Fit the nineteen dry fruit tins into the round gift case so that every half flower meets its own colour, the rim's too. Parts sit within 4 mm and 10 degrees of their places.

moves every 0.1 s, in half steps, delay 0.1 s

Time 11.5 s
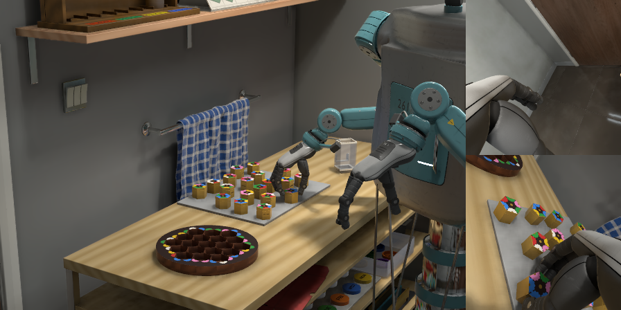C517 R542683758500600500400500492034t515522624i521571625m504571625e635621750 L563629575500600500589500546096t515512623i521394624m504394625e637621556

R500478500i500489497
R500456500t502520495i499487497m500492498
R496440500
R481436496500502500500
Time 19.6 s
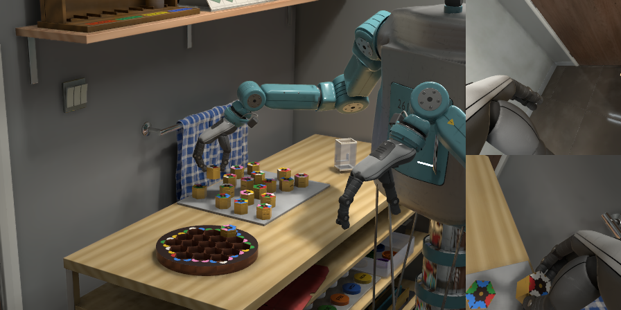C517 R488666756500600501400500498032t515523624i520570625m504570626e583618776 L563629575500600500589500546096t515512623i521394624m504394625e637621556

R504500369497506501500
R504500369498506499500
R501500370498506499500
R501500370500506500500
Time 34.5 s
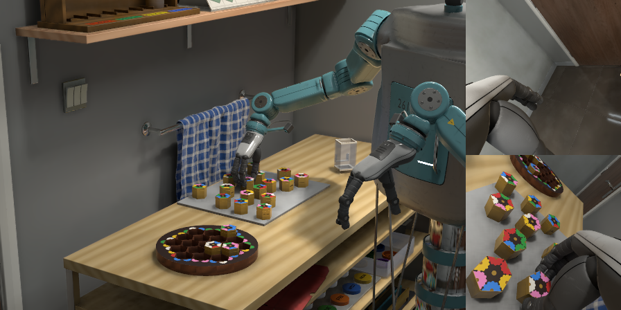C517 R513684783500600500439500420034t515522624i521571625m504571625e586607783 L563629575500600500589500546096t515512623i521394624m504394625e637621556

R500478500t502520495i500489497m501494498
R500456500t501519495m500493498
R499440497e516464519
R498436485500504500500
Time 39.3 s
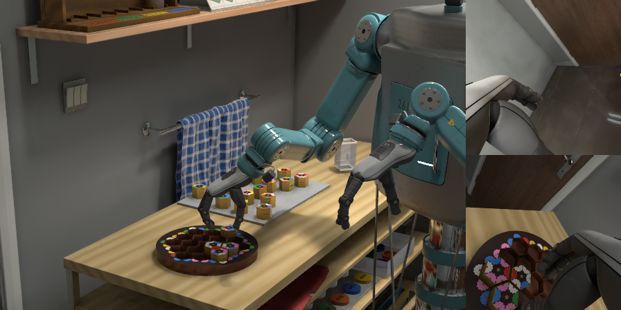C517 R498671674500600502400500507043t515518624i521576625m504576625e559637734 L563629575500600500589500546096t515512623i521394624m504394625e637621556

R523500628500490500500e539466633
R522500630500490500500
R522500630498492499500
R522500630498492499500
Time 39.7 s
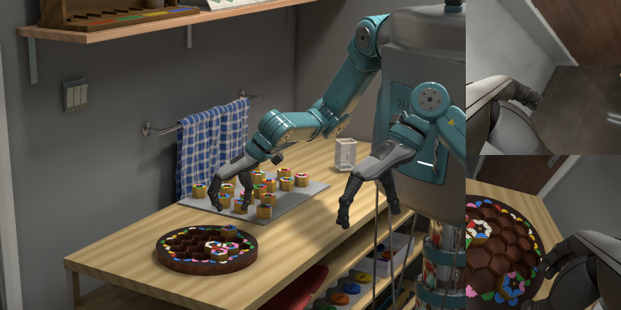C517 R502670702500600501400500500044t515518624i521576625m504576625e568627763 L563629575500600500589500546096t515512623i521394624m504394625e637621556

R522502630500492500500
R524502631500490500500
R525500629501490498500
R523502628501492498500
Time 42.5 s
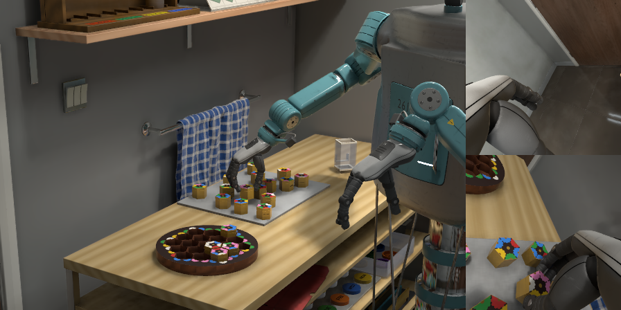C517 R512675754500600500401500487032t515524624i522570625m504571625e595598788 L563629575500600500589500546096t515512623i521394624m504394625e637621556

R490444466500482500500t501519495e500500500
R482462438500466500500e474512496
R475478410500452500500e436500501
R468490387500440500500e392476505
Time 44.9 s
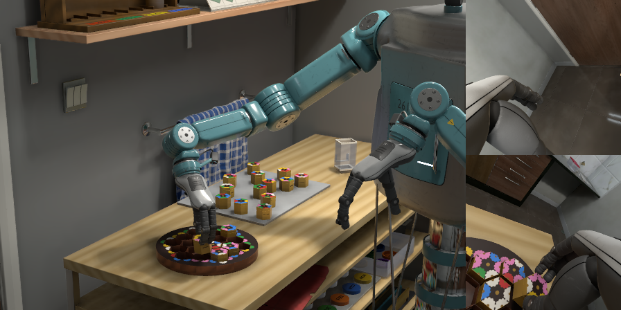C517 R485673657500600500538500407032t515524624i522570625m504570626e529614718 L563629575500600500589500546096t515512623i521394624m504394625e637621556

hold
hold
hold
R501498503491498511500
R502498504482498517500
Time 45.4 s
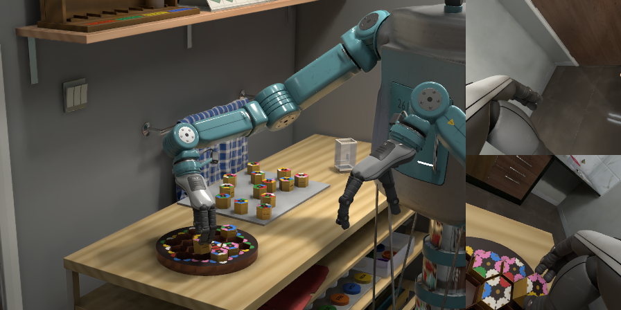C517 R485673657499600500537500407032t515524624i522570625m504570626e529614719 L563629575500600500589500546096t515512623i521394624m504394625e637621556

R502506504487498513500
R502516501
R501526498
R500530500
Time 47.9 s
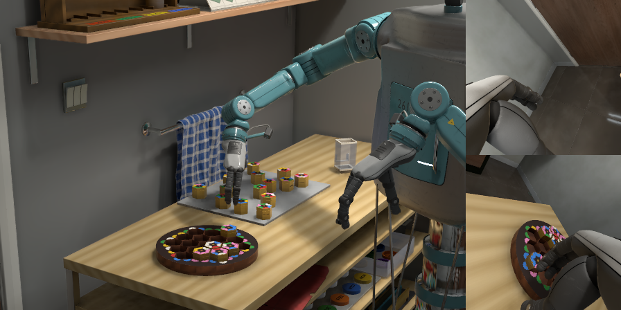C517 R504670714494600498487497401045t515517624i522577625m504577626e558596781 L563629576500600500589500546096t515512623i521394624m504394625e637621556

R530504586500522496500e578504529
R535502605500528496500e603518527
R539500622502530497500e612520519
R540500627503532495500e616530505
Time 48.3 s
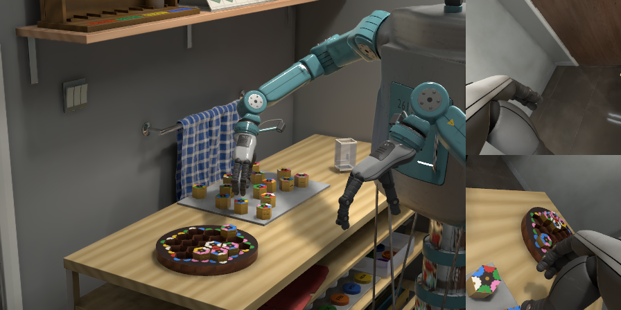C517 R511670735496600499468498405045t515517624i522577625m504577626e579595789 L563629575500600500589500546096t515512623i521394624m504394625e637621556

R540506623503532495500e607542490
R538514612500530496500e584534485
R531524589500524496500
R521532562501516498500
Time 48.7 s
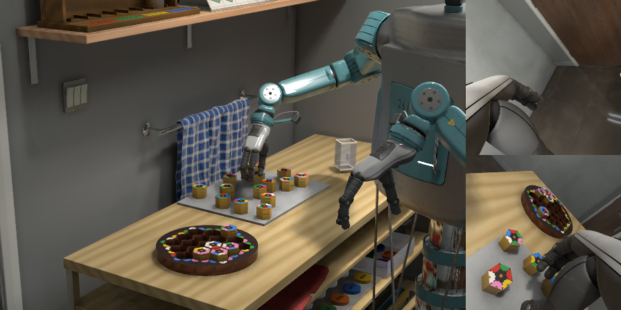C517 R519672760499600499448499415045t515517624i522577625m504577626e597601786 L563629575500600500589500546096t515512623i521394624m504394625e637621556

R510526534501508498500
R503514514
R501504503
hold
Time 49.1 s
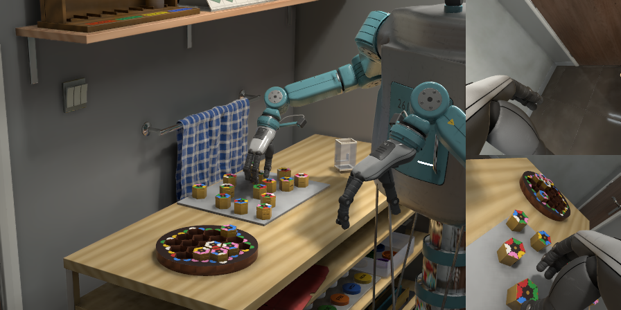C517 R521676766500600500443500418045t515517624i522577625m504577626e598603785 L563629575500600500589500546096t515512623i521394624m504394625e637621556

hold
R500512500
R500524500t500502500i499498500m500498500
R500530500t500505500
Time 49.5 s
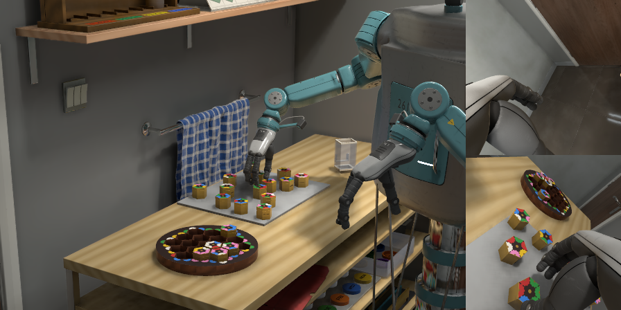C517 R521678767500600500443500418045t515517624i522577625m504577626e598603785 L563629575500600500589500546096t515512623i521394624m504394625e637621556

R501530498t500503500i500498500m500497500
R501522498t500505500i500495500m500494500
R500512500t500505500
R500506500i500495500m500494500
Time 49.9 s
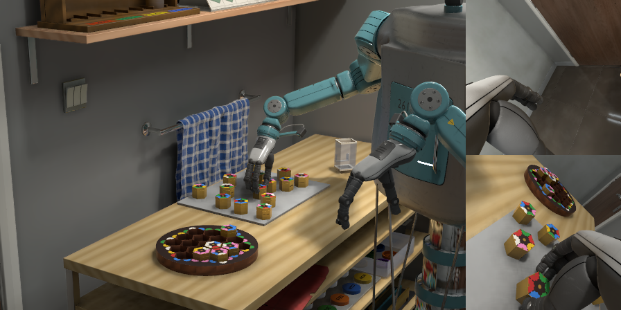C517 R522683766500600500443500417036t515522624i521573625m504572626e597606784 L563629575500600500589500546096t515512623i521394624m504394625e637621556

Rt500501500i500499500m500499500
Rt500506499i500497500m500498499
R500500500t501511497i500495498m500497498
R500492500t501514496i500493498m500495498
R500478500t501513497
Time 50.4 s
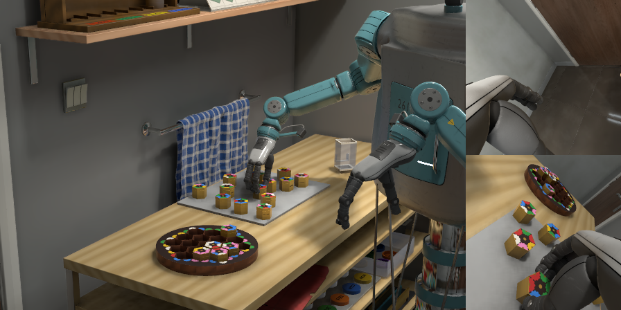C517 R522683766500600500443500418033t516523624i521571625m504571625e597606784 L563629575500600500589500546096t515512623i521394624m504394625e637621556

R500456500i500492499m501494499
R499440497500502500500t500513498e518480509
R494436487500512500500e523494500
R488444474500522500500e526508492
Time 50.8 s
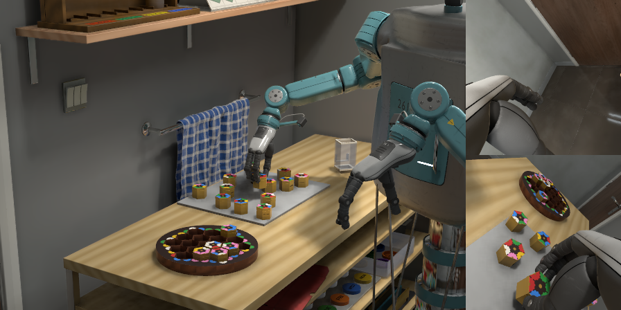C517 R521673766500600500442500418033t515523624i521571625m504571626e599603785 L563629575500600500589500546096t515512623i521394624m504394625e637621556

R480462453500540500500e524522484
R472480434500556500500e517530480
R465490418500568500500e509554466
R462496409500574500500e495580446
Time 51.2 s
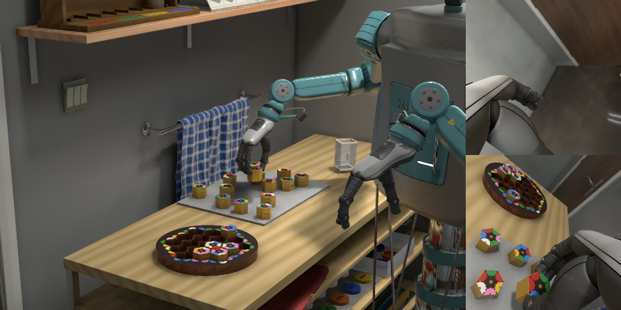C517 R516666752501600501416501446033t515523625i522571625m504571626e604610780 L563629575500600500589500546096t515512623i521394624m504394625e637621556

R457498404499580502500e479604419
R455498405499582502500e461612395
R455500405502584501500
R455498405502584501500
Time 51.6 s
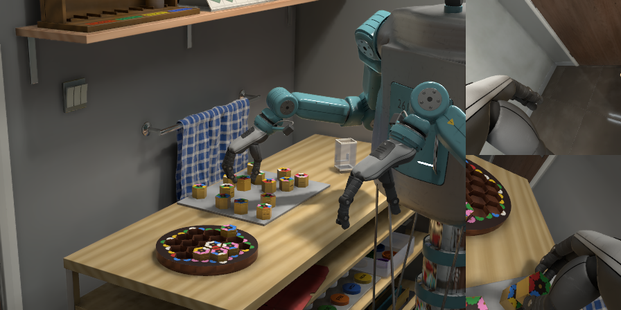C517 R507666732501600500400501502033t515523625i522571625m504571626e596633759 L563629575500600500589500546096t515512623i521394624m504394625e637621556

R455498405501584503500
R456498403500582500500e412546356
R456498403500582500500e402520368
R456498406502582501500t502513497i499492498e406502366
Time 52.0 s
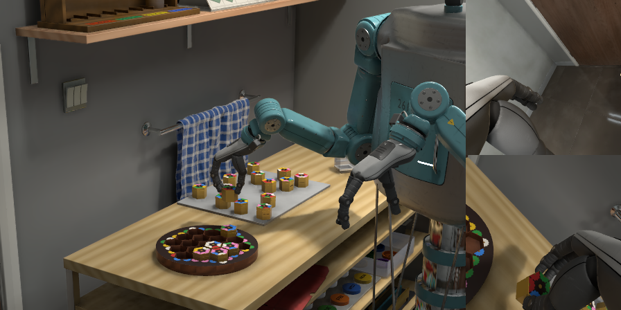C517 R498666714501600499415501553033t515523625i522571625m504571626e583643736 L563629575500600500589500546096t515512623i521394624m504394625e637621556

R459506412502576501500e422488366
R464516420502566501500e437476380
R473528440502548501500
R483536462500532500500
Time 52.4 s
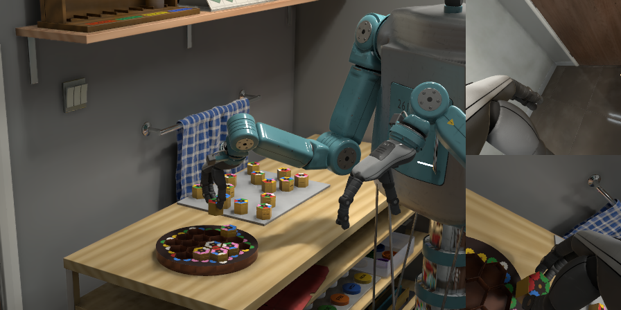C517 R490669696501600500453500588033t516523625i521570625m504570626e566641709 L563629575500600500589500546096t515512623i521394624m504394625e637621556

R491526483499516502500
R496510495499506502500
hold
hold
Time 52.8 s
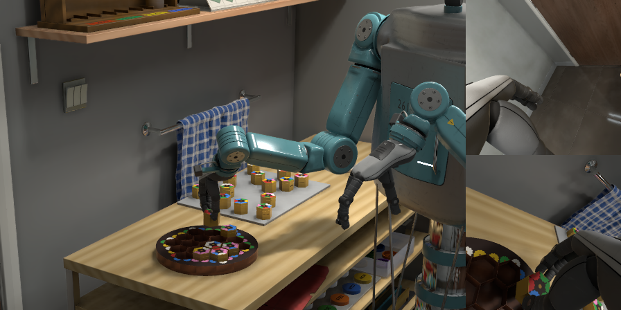C517 R488673692500600500463500593033t516523625i521570625m504570626e562638701 L563629575500600500589500546096t515512623i521394624m504394625e637621556

R500510500500494496500
R500522500501492491500
R499530502501494491500
R499532502
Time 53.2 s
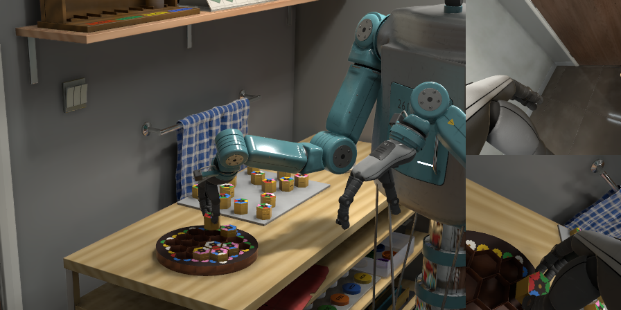C517 R489676692504600500460501592033t516523625i521570625m504570626e562638701 L563629575500600500589500546096t515512623i521394624m504394625e637621556

R502530501
R502528501t500510498i500494499m500496499
R500520500t500503500i500498500m500499500
R500512500t500499500i500501500m500501500
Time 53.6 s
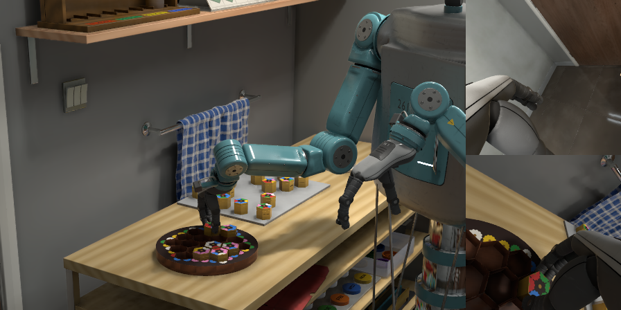C517 R489682692505600500459502591033t516523625i521571625m504570626e562638702 L563629575500600500589500546096t515512623i521394624m504394625e637621556

Rt500499500i500501500m500501500
R500500500t500499500i500502500m500502500
R500488500t500498500i500503500m500503500
R501474503t500495500i500505500m500506500
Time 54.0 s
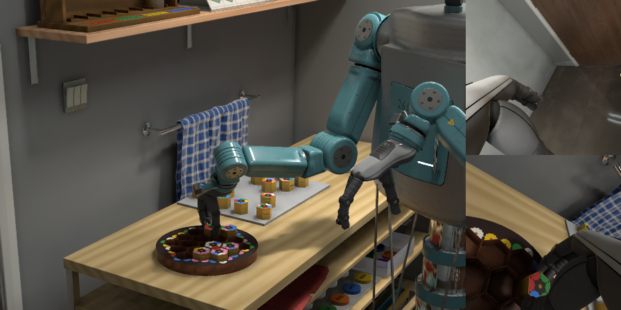C517 R489683692505600500459502591037t516521625i521572625m504572626e562638702 L563629575500600500589500546096t515512623i521394624m504394625e637621556

R504458516
R507450535t499497500i500502500m500503500
R515454565m500500499
R520466591501502503500
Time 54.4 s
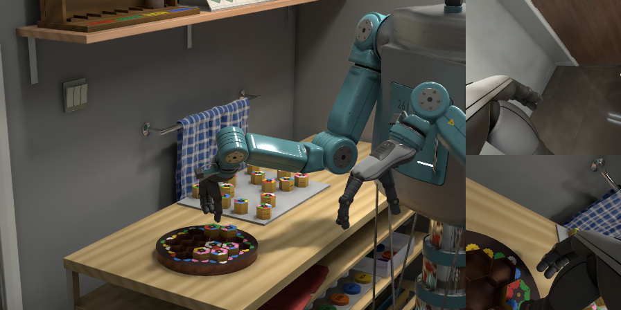C517 R490673700505600500459502591046t516516625i521577625m504577626e564640706 L563629575500600500589500546096t515512623i521394624m504394625e637621556

R525482613t500501500e531518577
R528494624500502500500e535514584
R529498630500502500500
R529500630502504501500
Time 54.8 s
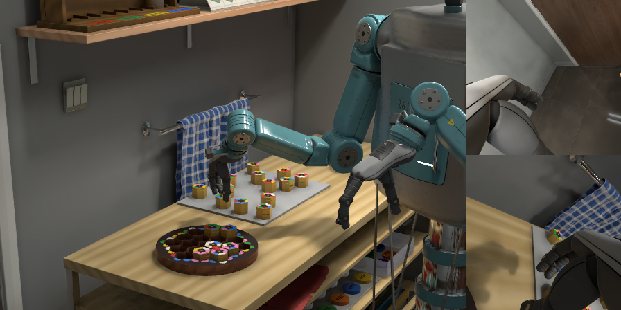C517 R495670722504600500461501592045t515517625i521577625m504576625e569642718 L563629575500600500589500546096t515512623i521394624m504394625e637621556

R531500631
R529500630500502500500
R529500630499502502500
R529500630501504503500e541486567
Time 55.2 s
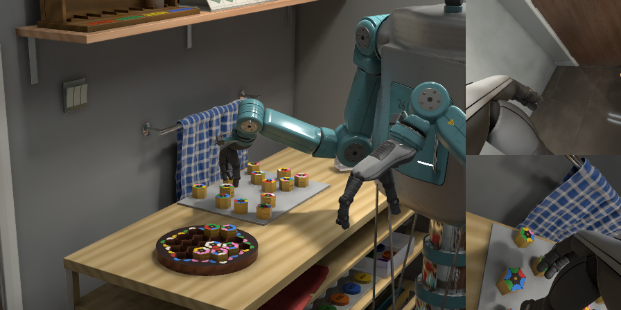C517 R502670753503600499462502593045t515517625i521577625m504576625e581642737 L563629575500600500589500546096t515512623i521394624m504394625e637621556

R531500631e537482567
R531500631502502501500e534480560
R529500630
R529500630501504503500
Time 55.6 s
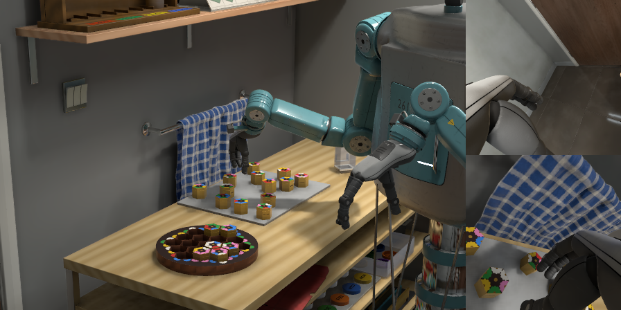C517 R508670777502600500464501593045t515517625i521577625m504576625e587639747 L563629575500600500589500546096t515512623i521394624m504394625e637621556

R529500630
R530502628
R526506619502502501500
R524514603
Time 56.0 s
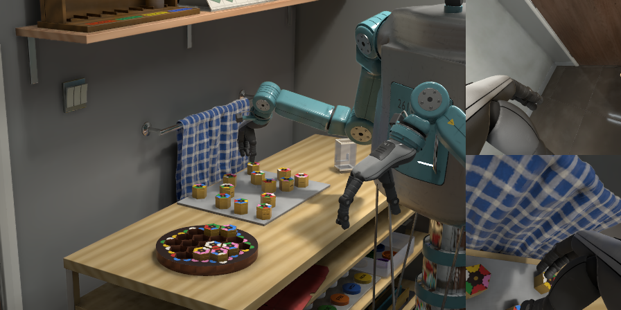C517 R515671808501600500466501594045t515517625i521577625m504576625e591633759 L563629575500600500589500546096t515512623i521394624m504394625e637621556

R517524576502502501500
R512530549
R505520522
hold
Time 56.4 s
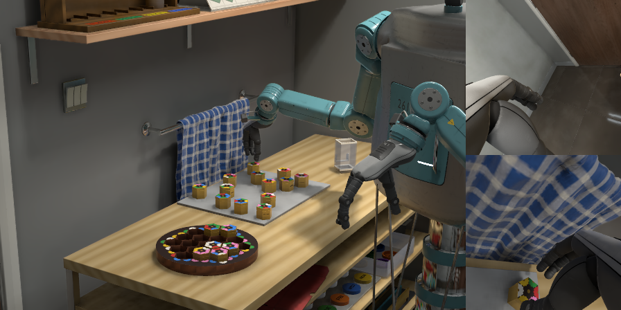C517 R518676819500600500467500594045t515517625i521577625m504576625e591631762 L563629575500600500589500546096t515512623i521394624m504394625e637621556

R500500500
hold
hold
R500514500
R500526500t500502499i500498500m500498500
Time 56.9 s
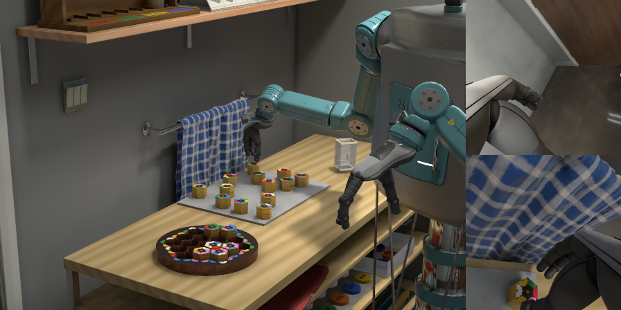C517 R518677820500600500467500594045t515517625i521577625m504576625e591631762 L563629575500600500589500546096t515512623i521394624m504394625e637621556

R500534500t500505499i500497500m500499500
R498532499t500503500i500498500m500498500e498500499
R500524500t499504500i500495500m500495500
R500512500t499504500i500495500
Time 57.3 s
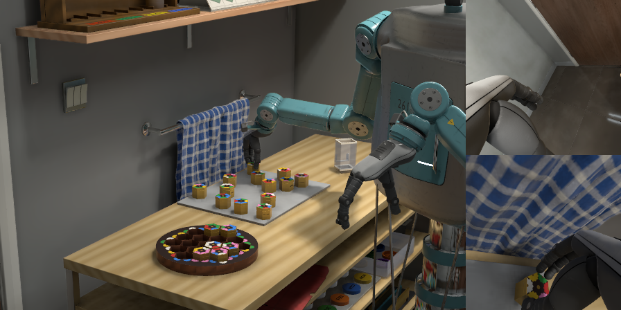C517 R518683820500600500467500594038t516521624i521574625m504574625e590631761 L563629575500600500589500546096t515512623i521394624m504394625e637621556

R500506500i500495500m500495500
Rt500501500i500499500m499500500
Rt501508499i500495499m500498500
R500500500t502516497i500491498m500496499
R500492500t502520495i499488497m500494498
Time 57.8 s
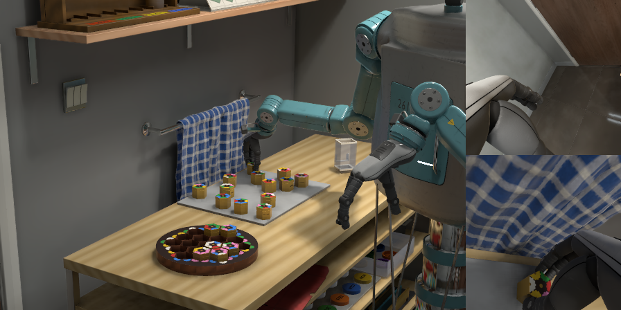C517 R517684820500600500467500594033t515523624i521571625m504571625e590632761 L563629575500600500589500546096t515512623i521394624m504394625e637621556

R500478500
R500456500t502520495i499486497m500492498
R499438497
R495434485499494502500
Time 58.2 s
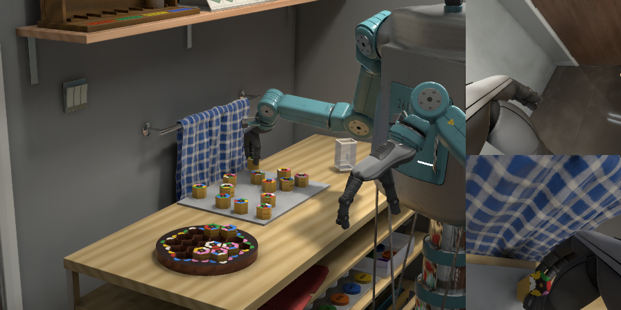C517 R518676819500600500467500594032t515524624i521570626m504571625e591631763 L563629575500600500589500546096t515512623i521394624m504394625e637621556

R492442467498486499500
R485460435498474499500
R478478409500464500500
R474492388500456500500
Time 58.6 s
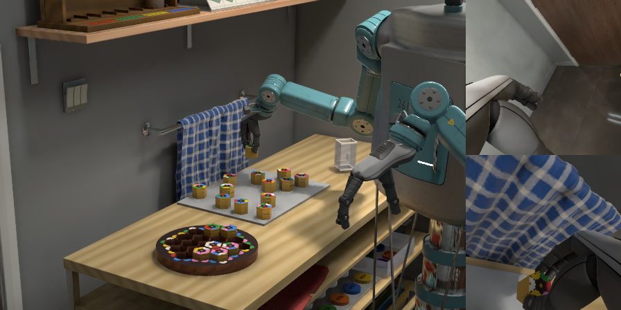C517 R515667809500600500454500589032t515524624i521570626m504571625e594630763 L563629575500600500589500546096t515512623i521394624m504394625e637621556

R471498377500450500500e525506489
R468500371500448500500e518502494
R469500369498448499500
R469500369497448501500
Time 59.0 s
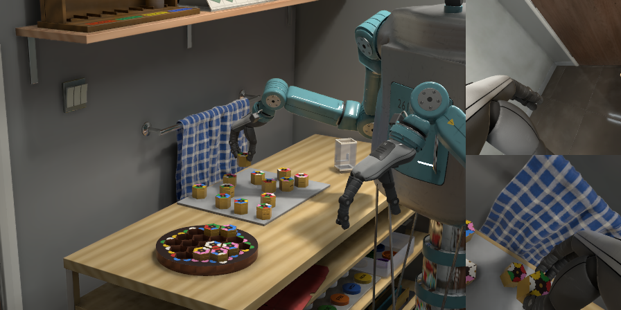C517 R509666784500600501426500567032t515524624i521570626m504571625e599632761 L563629575500600500589500546096t515512623i521394624m504394625e637621556

R468500371497448501500
R466500370497448501500
R466500370500448500500
R469500369500448500500
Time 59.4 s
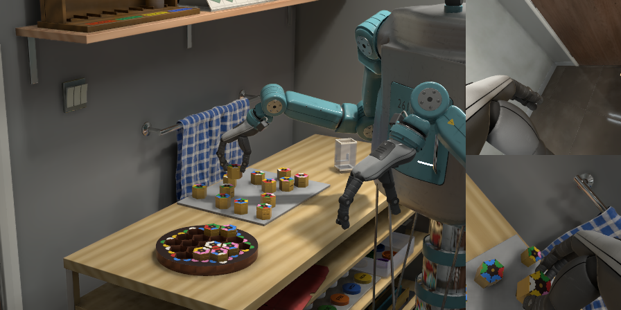C517 R502666756500600500406500534032t515524624i521570626m504570625e597632760 L563629575500600500589500546096t515512623i521394624m504394625e637621556

R469500369497448501500
R468500371497448501500
R468498371498448499500
R468498371498448499500
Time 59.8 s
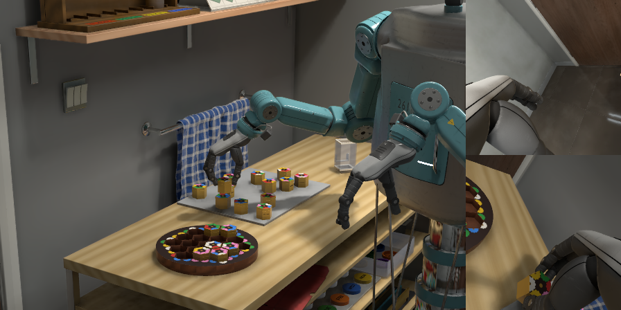C517 R495666725500600501400500492032t515524624i521570626m504570625e583633758 L563629575500600500589500546096t515512623i521394624m504394625e637621556

R468500371498448499500
R468500371499448502500t501520495
R468498371499448502500
R467498373497448501500
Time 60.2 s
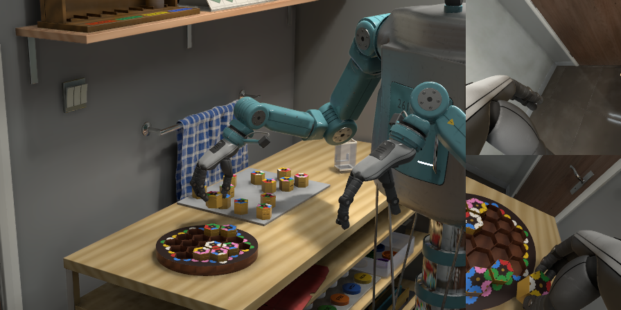C517 R489666697500600501411501455032t515524624i521570626m504571625e566633751 L563629575500600500589500546096t515512623i521394624m504394625e637621556

R467500373498448499500
R469510381498452499500
R473518395499460502500
R481530423499470502500
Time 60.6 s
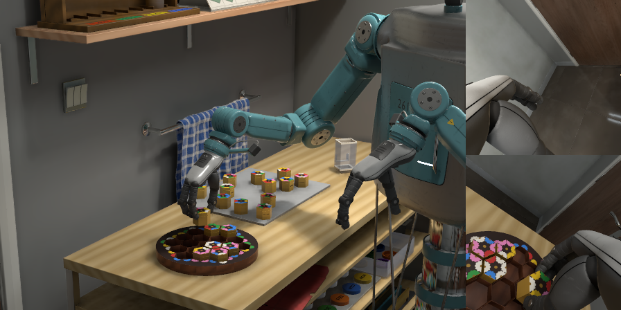C517 R482668673500600501431501427032t515524624i521570626m504571625e551632737 L563629575500600500589500546096t515512623i521394624m504394625e637621556

R488536451497480501500
R493526477
hold
R498500499500500500500
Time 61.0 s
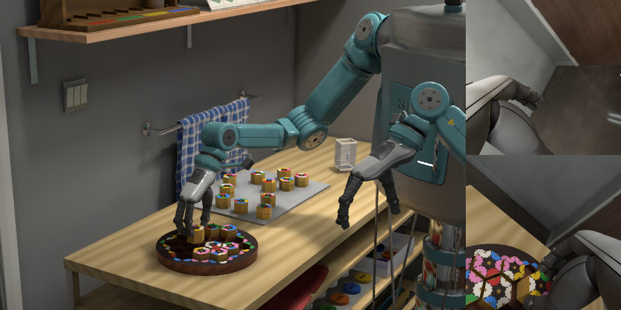C517 R481673666500600500438500422032t515524624i521570626m504571625e549631732 L563629575500600500589500546096t515512623i521394624m504394625e637621556

hold
R500500500
R500506500
R502514501501500503500
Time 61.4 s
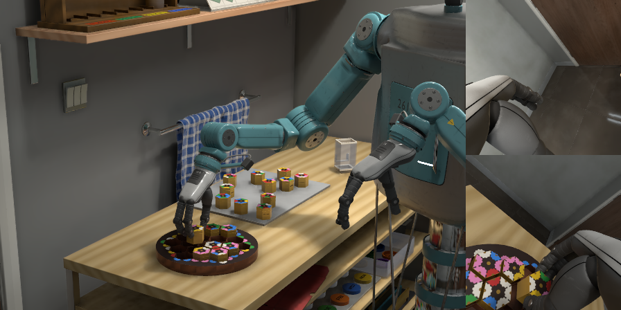C517 R481674666500600500438500421032t515524624i521570626m504571625e548631732 L563629575500600500589500546096t515512623i521394624m504394625e637621556

R502524501500498504500
R500532500
R500534500500500500500
R500530500
